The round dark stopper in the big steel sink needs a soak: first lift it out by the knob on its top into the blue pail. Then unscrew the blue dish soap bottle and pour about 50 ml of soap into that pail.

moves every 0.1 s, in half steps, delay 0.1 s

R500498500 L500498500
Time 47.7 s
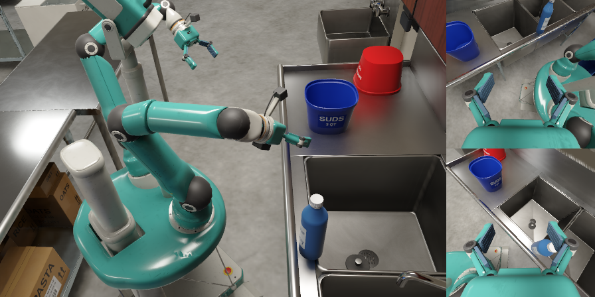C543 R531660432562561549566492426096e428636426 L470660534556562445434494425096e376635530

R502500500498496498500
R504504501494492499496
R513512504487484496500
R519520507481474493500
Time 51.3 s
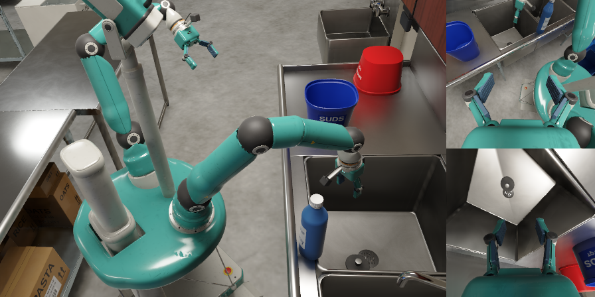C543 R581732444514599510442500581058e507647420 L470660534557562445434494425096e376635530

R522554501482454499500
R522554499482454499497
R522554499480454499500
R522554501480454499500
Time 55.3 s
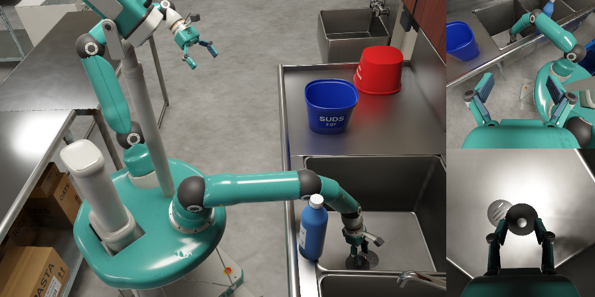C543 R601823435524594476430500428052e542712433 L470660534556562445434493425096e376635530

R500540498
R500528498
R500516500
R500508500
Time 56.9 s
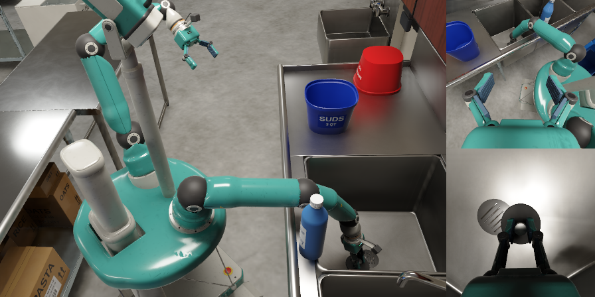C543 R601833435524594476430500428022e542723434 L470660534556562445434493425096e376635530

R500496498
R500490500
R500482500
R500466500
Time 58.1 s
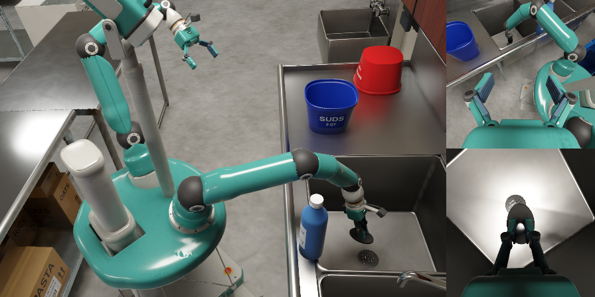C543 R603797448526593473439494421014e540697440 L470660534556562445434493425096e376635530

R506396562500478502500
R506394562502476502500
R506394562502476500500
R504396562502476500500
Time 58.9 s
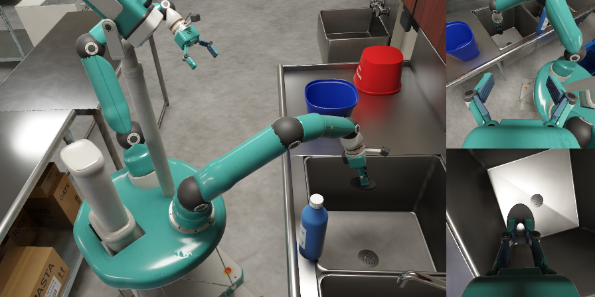C543 R604754475534593486471496405014e529672448 L470660534556562445434493425096e376635530

R494396564503474493500
R492396564503474493500
R490396564505474493500
R488396565505474493500
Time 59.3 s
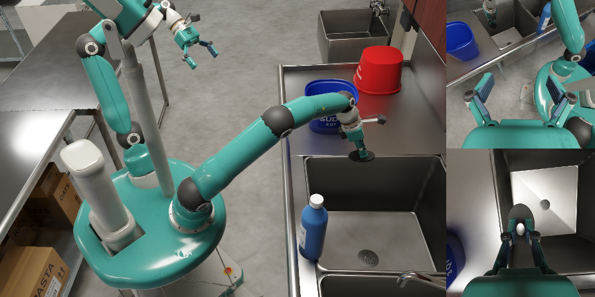C543 R602732489540591495490499401014e523664450 L470660534556562445434493425096e376635530

R486398565505474491500
R482402570504472489500
R479406574504470487500
R478412580504470487500
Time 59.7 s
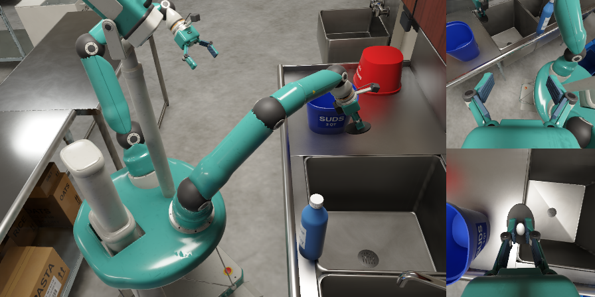C543 R599711504546588507510502401014e517658453 L470660534556562445434493425096e376635530

R475422589504470487500
R473442599504470487500
R470460608506468485500
R469482614506468485500
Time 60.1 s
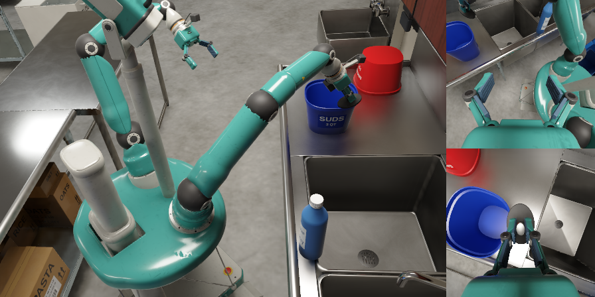C543 R593697524551583520532503405014e513657461 L470660534556562445434494425096e376635530

R467498614504470485500
R470514606502474488500
R474520593502476490500
R482518566503482491500
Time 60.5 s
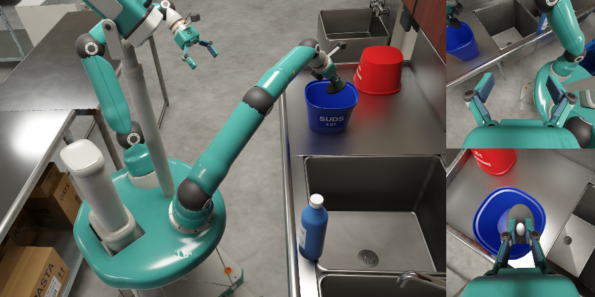C543 R587698547554578533551501414014e511661471 L470660535557562445434494425096e376635530

R488510538503490493500
R494504515502496498500
hold
hold
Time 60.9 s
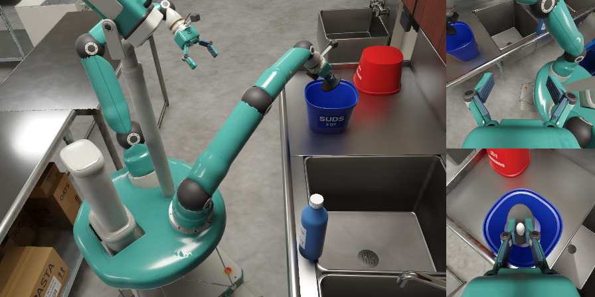C543 R585700555554576537557500418014e510664476 L470660534556562445434494425096e376635530

hold
hold
hold
R502506500
R506518501498500502500
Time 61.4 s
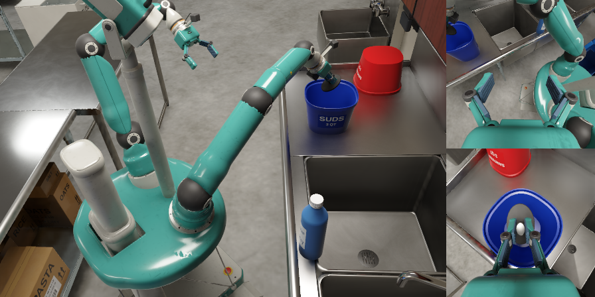C543 R585700554554576537557500418014e510664476 L470660534556562445434493425096e376635530

R511538504497500505500
R515554506495500507500
R517570507493500509500
R517580507493500509500
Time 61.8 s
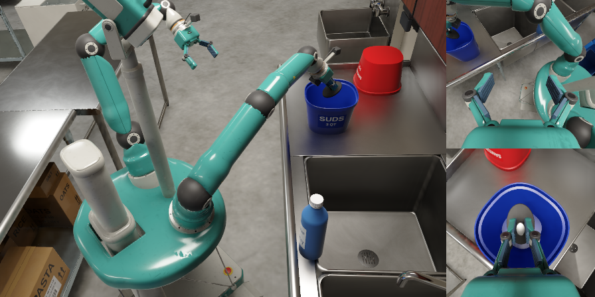C543 R588710555551579535557500418014e512669479 L470660534556562445434493425096e376635530

R513586506493500509500
R509584507495500509500
R507580505495500507500
R505576503495500507500
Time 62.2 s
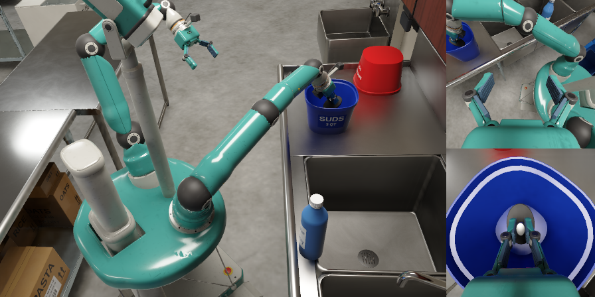C543 R590729557545584531557500418014e516682485 L470660534556562445434493425096e376635530

R503562504497500505500
R502548502498500502500
R502532500498500502500
R500522500
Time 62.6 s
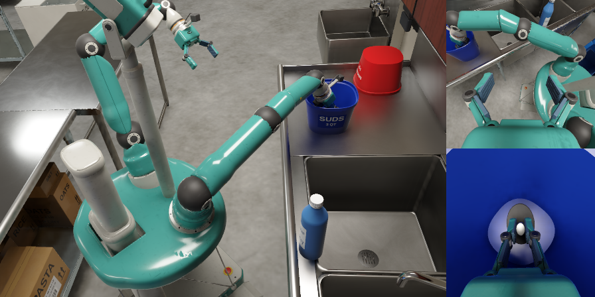C543 R591742558542586529557500418014e518692487 L470660534556562445434493425096e376635530

R500512500
R500506500500500500525
R500500498
hold
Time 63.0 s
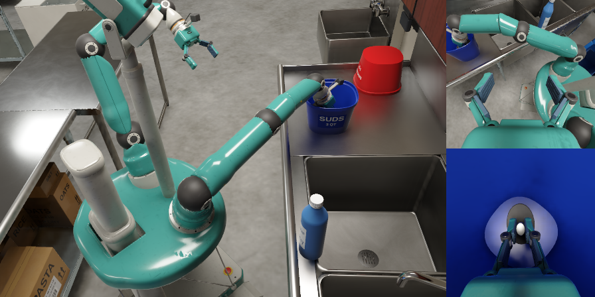C543 R591745558541586529557500418015e518695488 L470660534556562445434493425096e376635530

hold
hold
hold
hold
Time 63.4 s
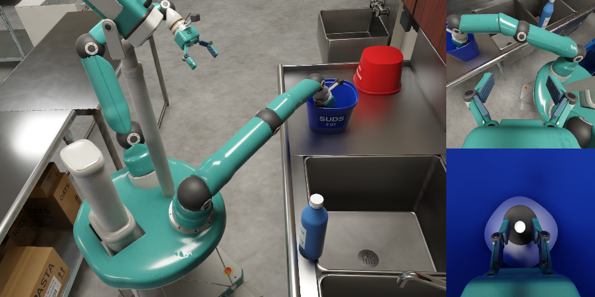C543 R591745558541586529557500418040e518695488 L470660534556562445434493425096e376635530

hold
R498490500
R498482500
R498464498502500498500
R495444497503500495500
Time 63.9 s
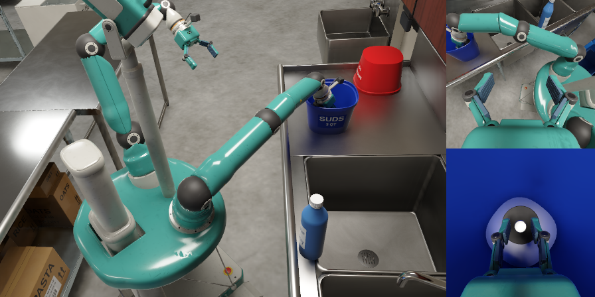C543 R591743558541586529557500418040e518695488 L470660534556562445434493425096e376635530

R493416495505500493500
R491394493505500491500
R486382490506500489500
R481384485506504489500
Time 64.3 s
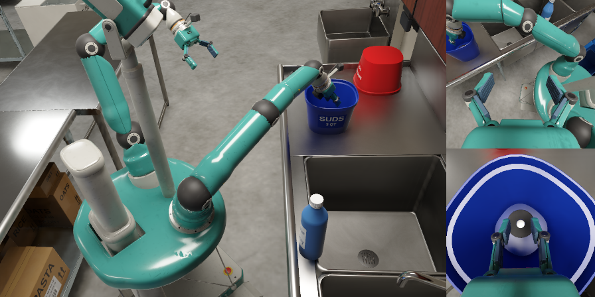C543 R590725557546583532557500418040e516683485 L470660534556562445434493425096e376635530

R476390465502516490500
R469404446499528492540
R466428424497540492540
R467456406493548495540
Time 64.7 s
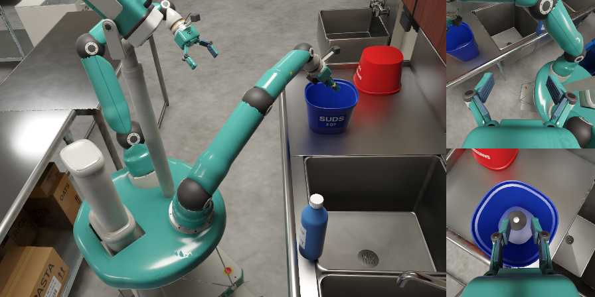C543 R585703548556578526545497411040e510665477 L470660534556562445434493425096e376635530

R467478394493552495540
R469494389491554495540
R468506388491554493537
R466514386491556491500
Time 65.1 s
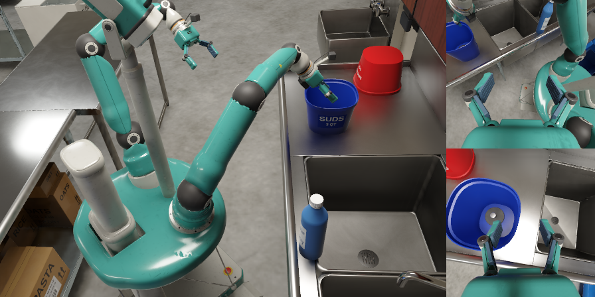C543 R578700526565576499509492401079e504652466 L470660534556562445434493425096e376635530

R466518386491556491500
R464520386488554490500
R464524386486554488500
R462526386486554486500
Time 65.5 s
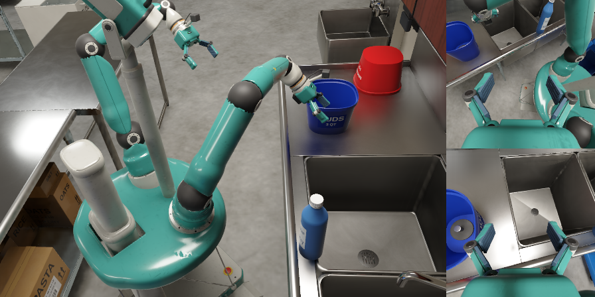C543 R571704502564570469470487406096e501647458 L470660534556562445434493425096e376635530

R461526389485552484500
R461526389483552482500
R459528391483552480500
R459528393481552481500
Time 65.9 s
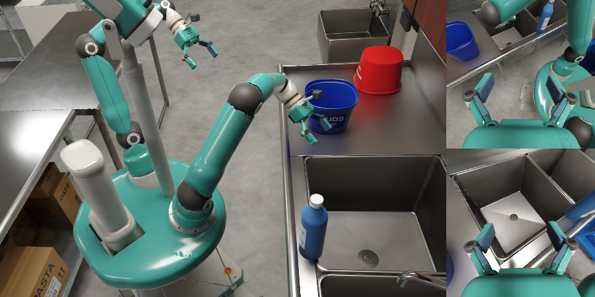C543 R563709479556558440436484425096e502646454 L470660534556562445434493425096e376635530

R457526395481550481500
R458526397479548481500
R458526397477548481500
R456526400477548481500
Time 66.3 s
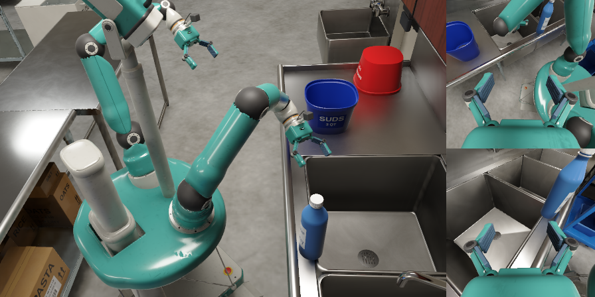C543 R554715457539541417412488453096e506648453 L470660534556562445434493425096e376635530

R456526400475548480500
R458526401473546480500
R467526406475538484500
R477526417480528489500
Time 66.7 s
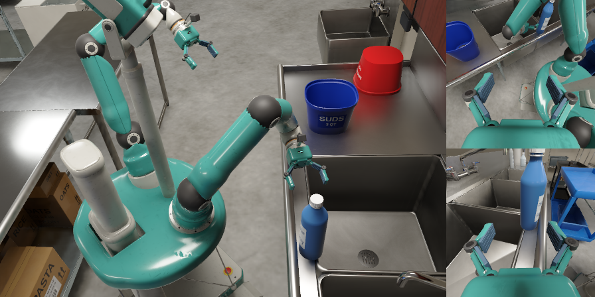C543 R546720436514520403401497485096e514654450 L470660534556562445434493425096e376635530

R487522439489516496500
R494516464
R500508484
hold
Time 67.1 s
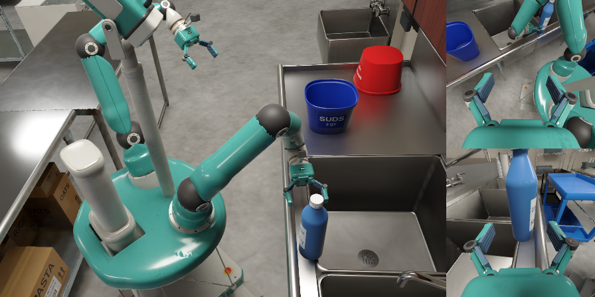C543 R544725425505513401400500495096e520658446 L470660534556562445434493425096e376635530

hold
hold
R499502492
R497506482
R497510466
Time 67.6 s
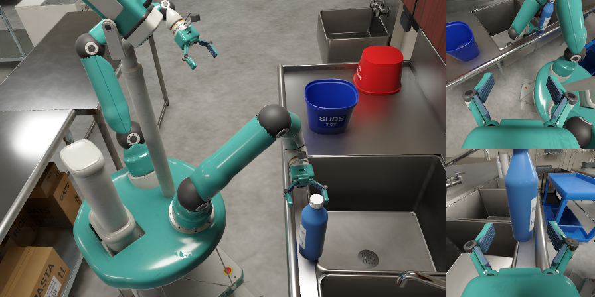C543 R544725424505514401400500495096e520659445 L470660534556562445434493425096e376635530

R497514452
R497514440502500500500
R500512435
R501508439
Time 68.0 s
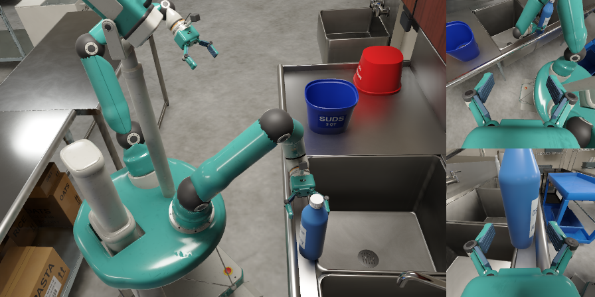C543 R544728414505514401400500495096e521659440 L470660534556562445434493425096e376635530

R502506447
R502502459
R499502470
R499500482
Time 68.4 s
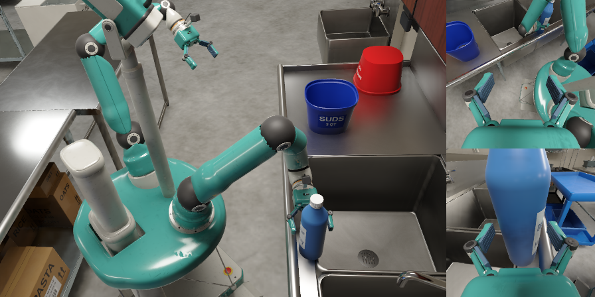C543 R544730403505514401400500495096e521659432 L470660534556562445434493425096e376635530

R500500490
hold
R500498498
hold
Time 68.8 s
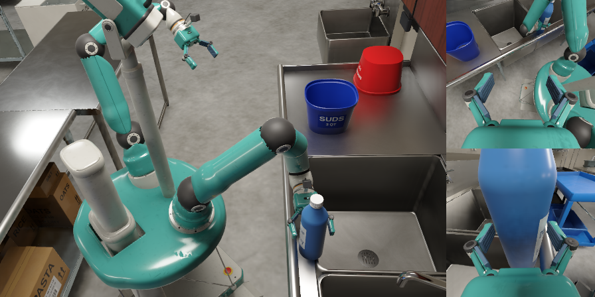C543 R544731400505514401400500495096e521659431 L470660534556562445434493425096e376635530

hold
R498498500500500500460
R500498500500500500460
R500498500500500500460
R500498500500500500460
R498498498500500500460
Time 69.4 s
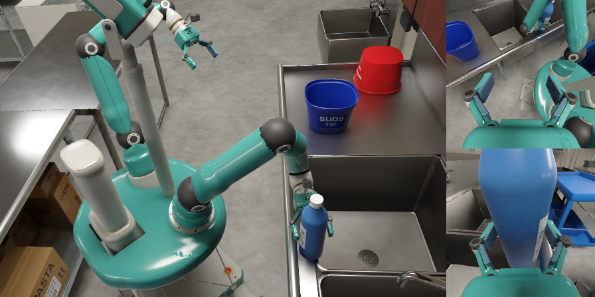C543 R544731400505514401400500495080e521659431 L470660534556562445434493425096e376635530

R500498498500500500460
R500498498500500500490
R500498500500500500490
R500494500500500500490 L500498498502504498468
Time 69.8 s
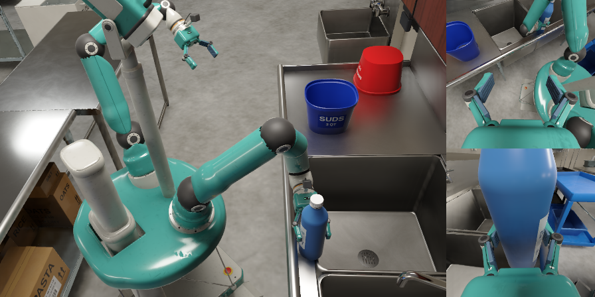C543 R544731400505514401400500495070e521659431 L470660534556562445434493425096e376635530

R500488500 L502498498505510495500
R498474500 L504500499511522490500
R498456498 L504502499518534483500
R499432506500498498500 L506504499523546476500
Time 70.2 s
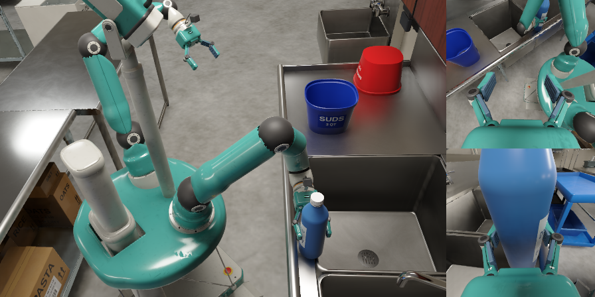C543 R544727400505514401400500495070e520657430 L471660534553562443426501433086e378635531

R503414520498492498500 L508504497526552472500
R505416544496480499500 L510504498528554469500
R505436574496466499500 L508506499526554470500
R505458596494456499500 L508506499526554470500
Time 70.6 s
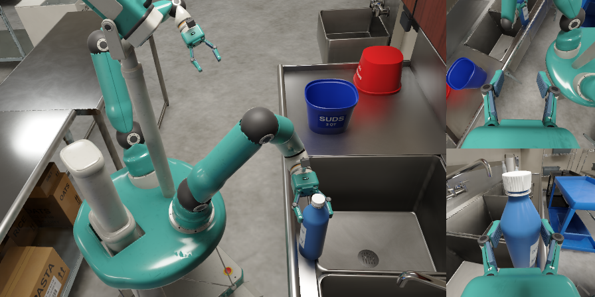C543 R545711407515513402401501485071e509648429 L473661534543564437410529467064e385635534

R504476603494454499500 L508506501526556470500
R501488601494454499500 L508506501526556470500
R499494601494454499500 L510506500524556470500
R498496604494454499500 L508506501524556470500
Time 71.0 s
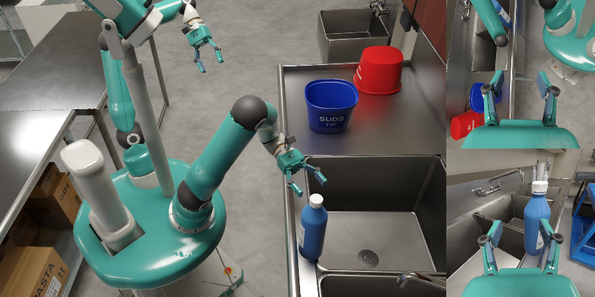C543 R545707429547509412412500453070e504644437 L474663534531568434415551512064e393636538

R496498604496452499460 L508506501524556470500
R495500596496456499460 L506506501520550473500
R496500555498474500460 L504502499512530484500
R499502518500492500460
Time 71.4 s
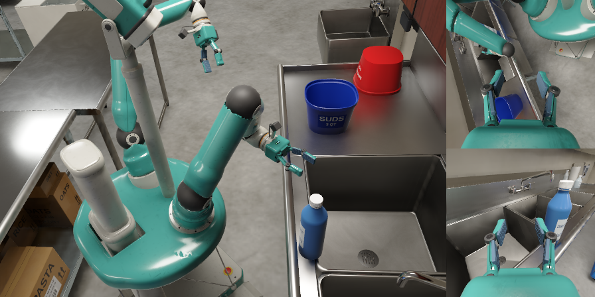C543 R544707449572505431431499427052e500643448 L476665535520573435438561549064e401637540

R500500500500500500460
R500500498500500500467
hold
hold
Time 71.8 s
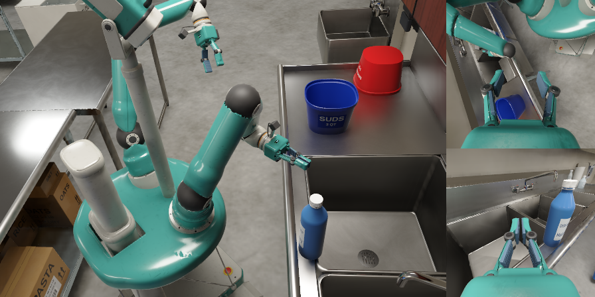C543 R544707450573506432432499427000e500643450 L476665535520574435439561550064e402637540

R499502494500504500540
R498506490502510500540
R499514482502518502540
R500522472504528501540
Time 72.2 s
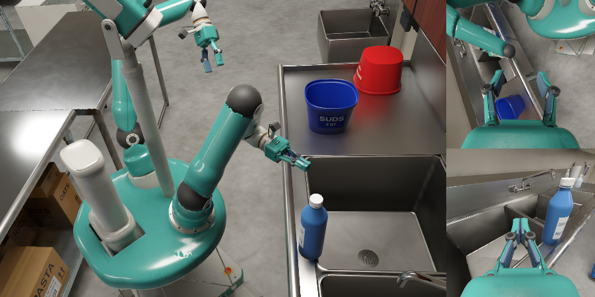C543 R544708448570506429429499430005e501644450 L476665535520574435439561550064e402637540

R500528464504534501540
R498532462504536501540
R498532460504538501540
R498532458504538501540
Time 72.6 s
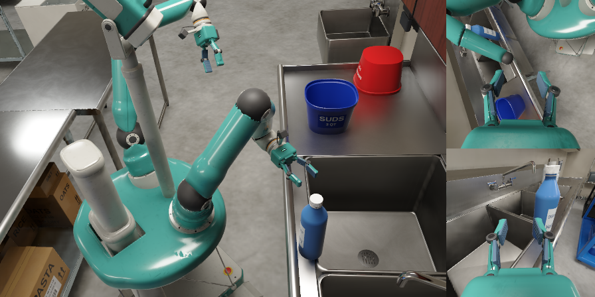C543 R544715441550509414414500450059e507649452 L476665535520574435439561550064e402637540

R497532454504538501530
R497534452504538501500
R496534446504538501500
R496532438504534501500
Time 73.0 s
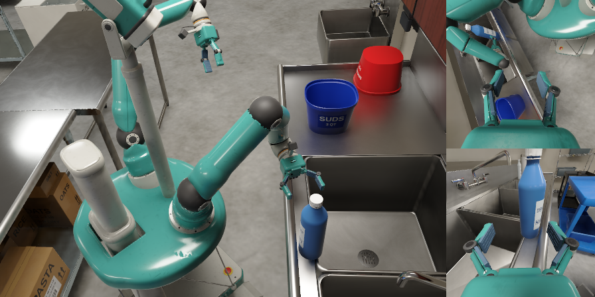C543 R544722431524512404403500476096e515655450 L476665535520574435439561550064e402637540

R498526434502528502500
R499522431502520500500
R501514429
R501508431500502500500
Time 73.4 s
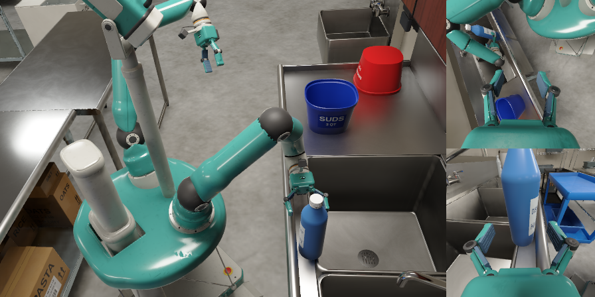C543 R544728417505514401400500495096e521659442 L476665535520574435439561550064e402637540

R500506437
R502504447
R502504459
R500502472
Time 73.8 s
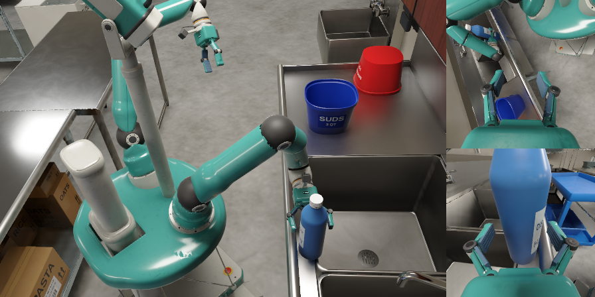C543 R544730404505514401400500495096e521659434 L476665535520574435439561550064e402637540

R499500482
R500498488
hold
R500498498
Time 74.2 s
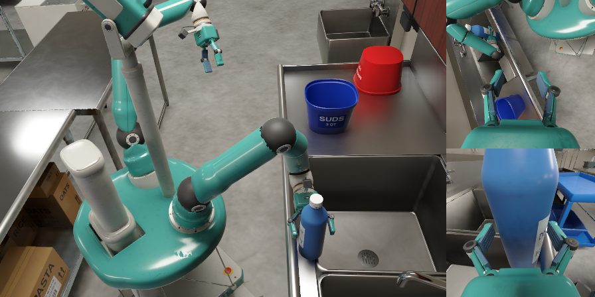C543 R545730400505514401400500495096e521659431 L476665535520574435439561550064e402637540

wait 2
R498498500500500500460
R498498500500500500460
R500498500500500500460
hold
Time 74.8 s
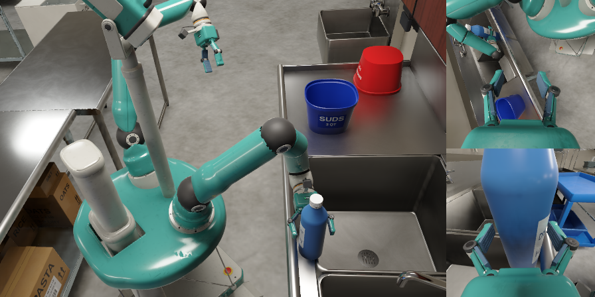C543 R544730400505514401400500495094e521659431 L476665535520574435439561550064e402637540

R500498498500500500460
R498498498500500500460
R498498498502500500460
R500498500502500500490
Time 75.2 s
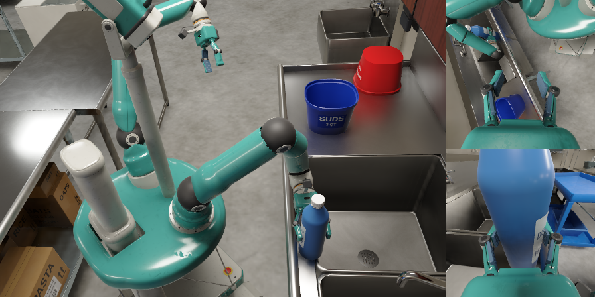C543 R545730400505514401400500495069e521659431 L476665535520574435439561550064e402637540

R500494500500500500490
R500488500500500500490
R500474500 L500498500502504498500
R498456498 L500498500503510495500
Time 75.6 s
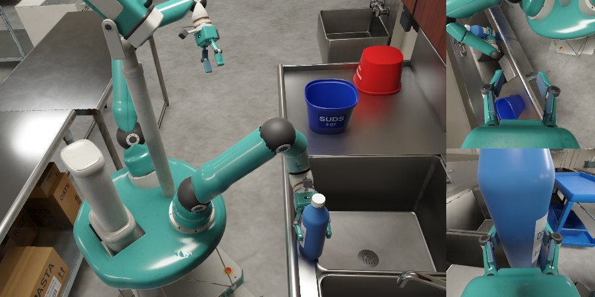C543 R545729400505514401400500495068e521658431 L476665535520574435439561550064e402637540

R499434506500498500500 L500500500508522489500
R501412520498492498500 L502504500513536482500
R503412544496480499500 L504506501516546475500
R503436574496464499500 L507506503518552473500
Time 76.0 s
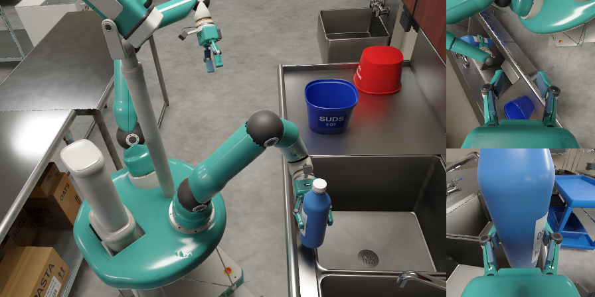C543 R545715403509514401400500491068e513650429 L477666535515577437457562566064e405638540

R504460594494456499500 L507506503520556473500
R503476601494454499500 L509506503520556473500
R501484601494454499500 L509504503518556471500
R497490602496454499500 L509502503518558471500
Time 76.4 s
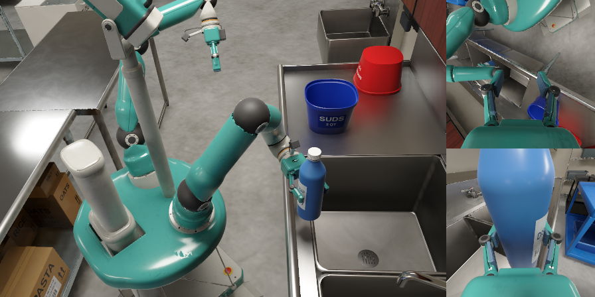C543 R546707423540510409408500460068e505644435 L479667535507583444500556583064e411639540

R496494604496454499500 L509502505518558473500
R496498604496454499500 L511502506518558475500
R494500604495454497500 L513502506518558475500
R492500604495452497500 L513502506518558475500
